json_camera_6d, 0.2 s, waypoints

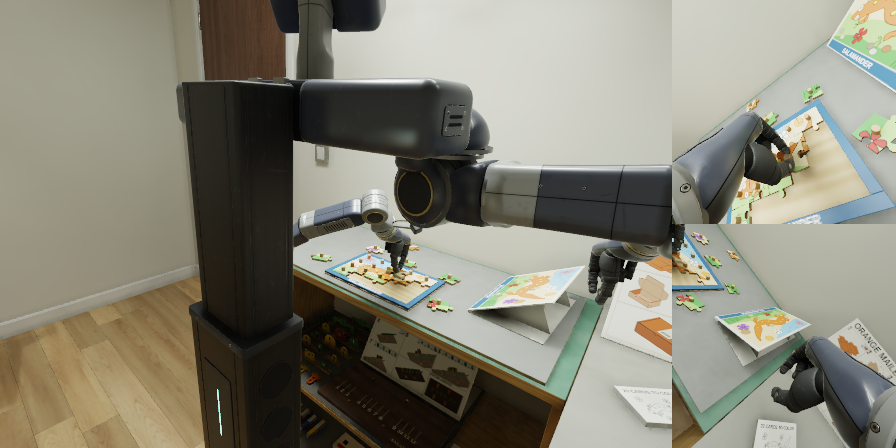R 505 131 691, -3 93 36, 30 -33 89, 12, tips 15 28 125, 15 66 126, 6 44 74, -10 40 66, -21 39 60. L 180 123 1028, 1 94 35, -62 28 -73, 1, tips 15 -34 124, 16 -55 125, 7 -45 63, -10 -43 56, -22 -42 51. Base. Camera 518, 4 -95 -32
{"right": {"position": [0.505, 0.131, 0.691], "rotation": [-0.953, -0.133, 0.272, 0.302, -0.331, 0.894], "gripper": 0.012, "thumb": [0.015, 0.028, 0.125], "index": [0.015, 0.066, 0.126], "middle": [0.006, 0.044, 0.074], "ring": [-0.010, 0.040, 0.066], "little": [-0.021, 0.039, 0.060]}, "left": {"position": [0.180, 0.123, 1.028], "rotation": [0.786, 0.212, -0.581, -0.619, 0.281, -0.734], "gripper": 0.001, "thumb": [0.015, -0.034, 0.124], "index": [0.016, -0.055, 0.125], "middle": [0.007, -0.045, 0.063], "ring": [-0.010, -0.043, 0.056], "little": [-0.022, -0.042, 0.051]}, "base": [0.000, 0.000, 0.000]}

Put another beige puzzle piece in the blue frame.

{"right": {"position": [0.505, 0.132, 0.692], "rotation": [-0.954, -0.130, 0.270, 0.299, -0.330, 0.895], "gripper": 0.012, "thumb": [0.015, 0.027, 0.125], "index": [0.015, 0.066, 0.126], "middle": [0.006, 0.043, 0.074], "ring": [-0.010, 0.040, 0.064], "little": [-0.021, 0.039, 0.059]}, "left": {"position": [0.174, 0.137, 1.032], "rotation": [0.802, 0.216, -0.557, -0.597, 0.272, -0.754], "gripper": 0.000, "thumb": [0.016, -0.051, 0.119], "index": [0.019, -0.039, 0.119], "middle": [0.007, -0.045, 0.063], "ring": [-0.010, -0.042, 0.056], "little": [-0.021, -0.041, 0.052]}, "base": [0.000, 0.000, 0.000]}
